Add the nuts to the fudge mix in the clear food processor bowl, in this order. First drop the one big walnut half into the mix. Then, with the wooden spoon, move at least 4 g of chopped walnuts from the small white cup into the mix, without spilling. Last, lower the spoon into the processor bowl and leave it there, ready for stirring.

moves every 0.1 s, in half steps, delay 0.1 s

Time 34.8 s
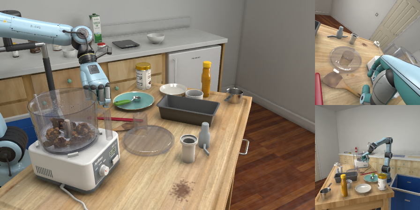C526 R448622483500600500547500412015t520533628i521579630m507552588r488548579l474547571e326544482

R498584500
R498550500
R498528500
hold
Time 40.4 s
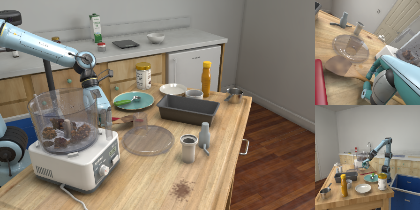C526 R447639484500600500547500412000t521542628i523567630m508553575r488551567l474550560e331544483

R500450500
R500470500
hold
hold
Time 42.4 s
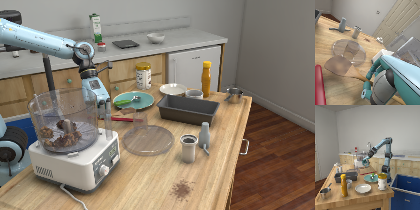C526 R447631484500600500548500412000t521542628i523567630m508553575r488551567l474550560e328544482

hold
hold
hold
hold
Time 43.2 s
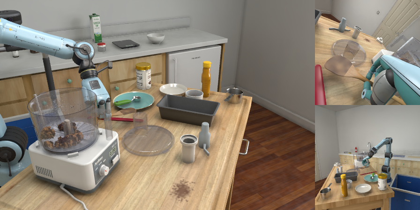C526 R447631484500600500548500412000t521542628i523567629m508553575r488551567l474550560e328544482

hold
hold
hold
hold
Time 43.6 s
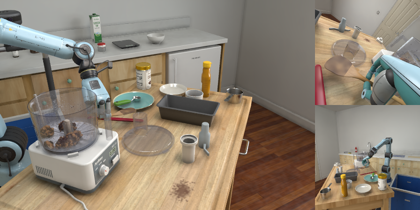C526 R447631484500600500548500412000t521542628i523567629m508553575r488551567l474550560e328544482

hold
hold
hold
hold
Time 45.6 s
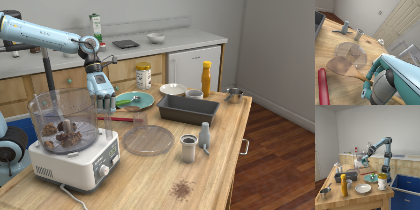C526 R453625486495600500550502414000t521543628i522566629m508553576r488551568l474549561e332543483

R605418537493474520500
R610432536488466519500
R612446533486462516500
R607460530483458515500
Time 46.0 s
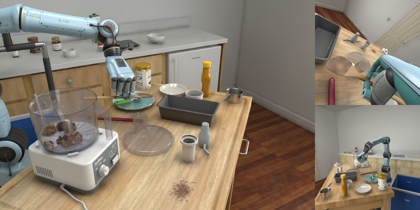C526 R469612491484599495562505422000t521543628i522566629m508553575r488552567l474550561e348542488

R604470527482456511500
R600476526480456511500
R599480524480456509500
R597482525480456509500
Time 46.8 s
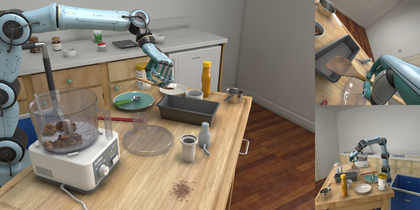C526 R501604497480592465591504459000t521543628i522566629m508553575r488552567l474550561e377546496

R591484532479456505500
R588486537478456504500
R587488542478456502500
R584490546477456500500
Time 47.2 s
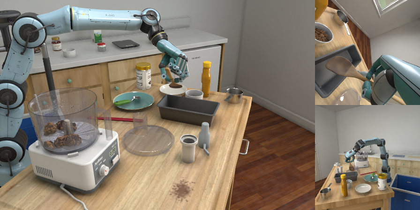C526 R518600502489585449599504484000t521543628i522566629m508553575r488552567l474550561e390550501

R581492549477456498500
R577494552476456496500
R575494557478456493500
R573496560478456493500
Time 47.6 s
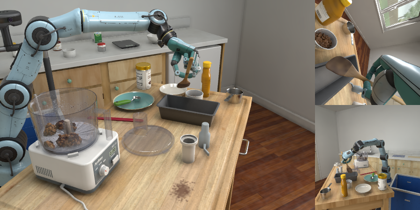C526 R530599509501579438600503505000t521543628i522566629m508553575r488552567l474550561e396553504

R573498560477456491500
R573498560477456491500
R571500560475456492500
R567504561475460492500
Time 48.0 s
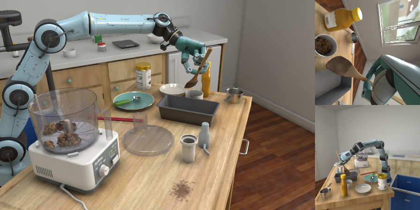C526 R543598518519570431596502528000t521543628i522566629m508553575r488552567l474550561e401556507

R561512561475466490500
R547520554479476489500
R530524544483486490500
R516520529488494493500
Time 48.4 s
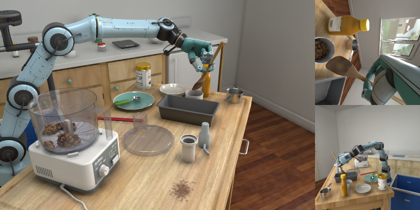C526 R554600527535558426589503545000t521543628i522566629m508553575r488552567l474550561e407561512

R506510517492498494500
hold
hold
hold
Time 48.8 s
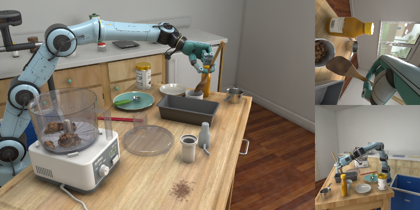C526 R555601529537555425589502545000t521543628i522566629m508553575r488552567l474550561e408562514

Rt502517492i504481487
hold
hold
hold
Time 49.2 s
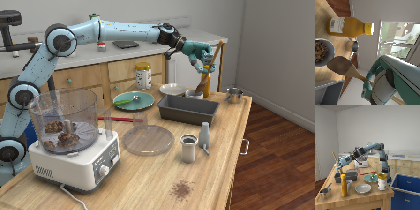C526 R555601529537554425589502545000t521543628i522566629m508553575r488552567l474550561e408562514

hold
hold
hold
hold
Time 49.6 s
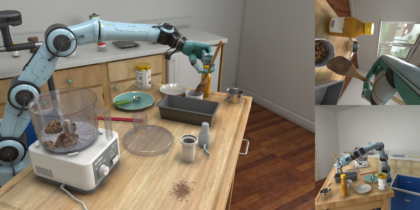C526 R555601529537554425589502545000t521543628i522566629m508553575r488552567l474550561e408562514

hold
R498518507501498506500
R497536511502498510500
R496554516503498514500
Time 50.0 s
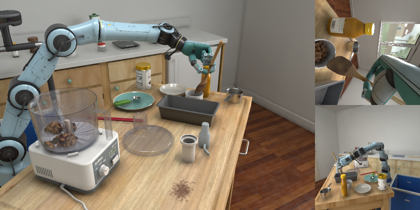C526 R554603530537555425589503546000t521543628i522566629m508553575r488552567l474550561e408562514

R494560516504498515500
R495558512507498513500
R494554508509498512500
R497546503513500511500
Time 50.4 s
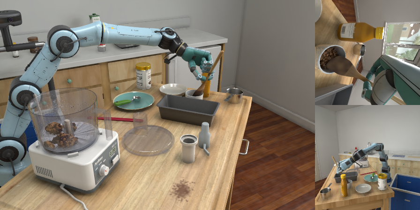C526 R554612532533560427588508547000t521543628i522566629m508553575r488552567l474550561e410563515

R500540500518500512500
R501532498520500513500
R503526495522500513500
R503524495522500515500
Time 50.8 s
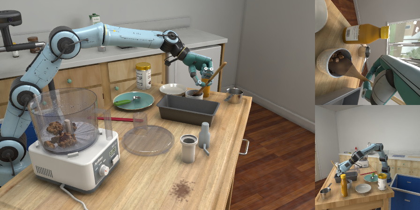C526 R553619532528570434587510548000t521543628i522566629m508553575r488552567l474550561e412564513

R503524495522500515500
R503524497524500514500
R501520498524500514500
R501518498524500514500
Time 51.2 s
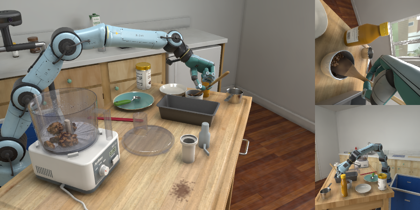C526 R554624532522580444586510549000t521543628i522566629m508553575r488552567l474550561e414565511

R501516496522500515500
R503516495522500515500
R504514493525500516500
R506510490525500516500
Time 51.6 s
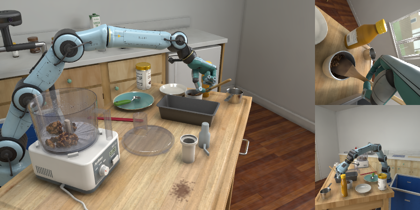C526 R554627532515588454586511551000t521543628i522566629m508553575r488552567l474550561e417566508

R508508490525500516500
R507508488525500516500
R509510487525500516500
R507508488525500516500
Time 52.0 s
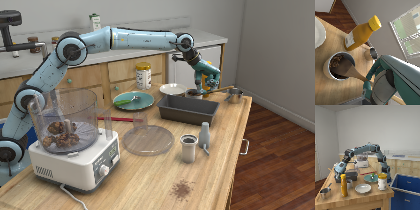C526 R554628531509593465585512552000t521543628i522566629m508553575r488552567l474550561e420568506

R507510488525500516500
R507510488522500515500
R507510488522500513500
R509508487520500513500
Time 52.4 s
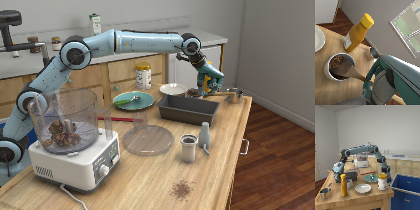C526 R555630530500598479584512554000t521543628i522566629m508553575r488552567l474550561e426571502

R510504483518500512500
R513500478517500510500
R515498478515500509500
R513496478515500509500
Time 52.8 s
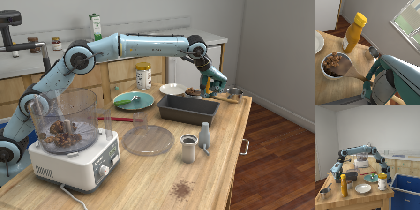C526 R557631527494599488583512555000t521543628i522566629m508553575r488552567l474550561e429574499

R510496483515500511500
R507494488518500512500t501517492
R506494490518500512500
R503494495520500513500
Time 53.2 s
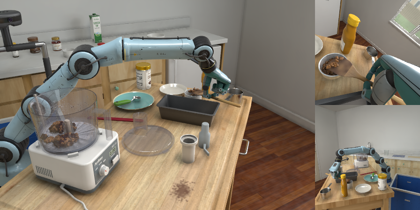C526 R558630525489599496582511556000t521543628i522566629m508553575r488552567l474550561e433578496

R501492498520500513500
R501492498518500512500
R501492498515500509500
R500494498510500506500
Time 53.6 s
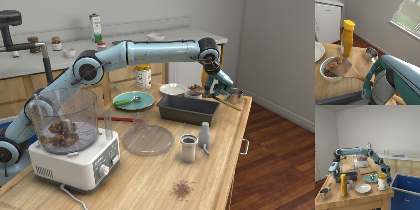C526 R558629525482598507581511557000t521543628i522566629m508553575r488552567l474550561e439583493

hold
hold
R500500500
hold
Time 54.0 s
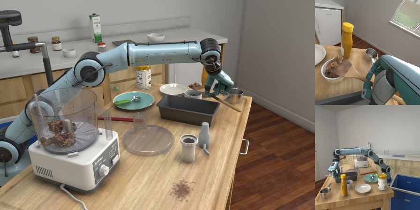C526 R558628525481598510581511557000t521543628i522566629m508553575r488552567l474550561e439583492

hold
hold
hold
hold
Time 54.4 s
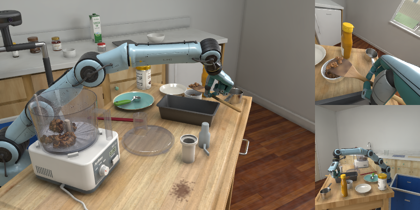C526 R558628525481598510581511557000t521543628i522566629m508553575r488552567l474550561e439584492

hold
hold
hold
hold
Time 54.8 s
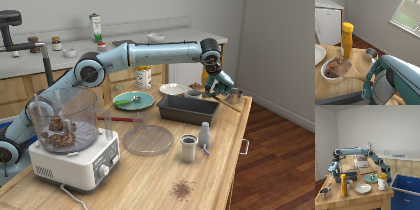C526 R558628525481598510581511557000t521543628i522566629m508553575r488552567l474550561e439584492

hold
hold
hold
hold
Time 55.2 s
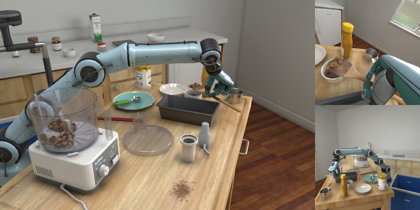C526 R558628525481598510581511557000t521543628i522566630m508553575r488552567l474550561e439584492

hold
hold
hold
hold
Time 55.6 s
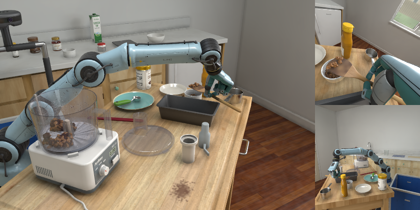C526 R558628525481598510581511557000t521543628i522566629m508553575r488552567l474550561e439584492

hold
hold
hold
hold
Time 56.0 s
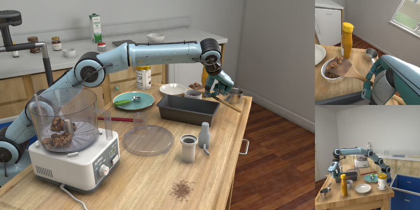C526 R558628525481598510581511557000t521543628i522566629m508553575r488552567l474550561e439584492

hold
hold
hold
hold
